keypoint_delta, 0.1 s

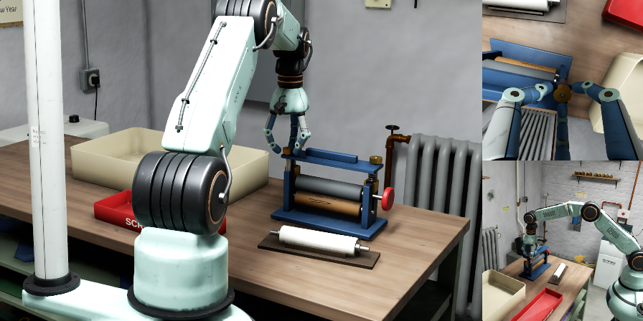R 115 456 1550, 0 100 0, -65 0 76, 36, tips 0 -26 147, 23 13 146, -22 12 146. Base. Camera 638, 0 30 95, 100 0 0

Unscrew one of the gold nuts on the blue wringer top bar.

R500500499476500492524500508t500500500i500501500m500500500
